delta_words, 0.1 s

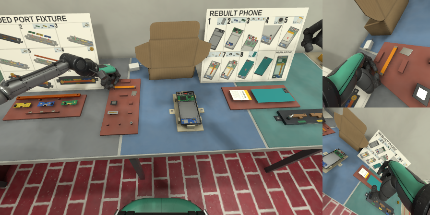R 358 203 293, 0 100 -1, -17 1 98, 24, tips 17 20 106, 16 73 108, 6 44 74, -10 40 66, -21 39 59. L -223 486 495, 2 100 2, -50 3 -87, 0, tips 17 -34 106, 19 -55 108, 6 -43 69, -10 -41 61, -21 -39 56. Base. Head 0 45. Camera 493, 0 80 60, 100 0 0

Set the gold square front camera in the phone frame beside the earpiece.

R right 0 close 1t500500500i500501500m500500500r500500500l500500500 L up 10 tipaway 0 open 1t500499499i499502499m500500500r500500500l501501501 B500500500 E500499
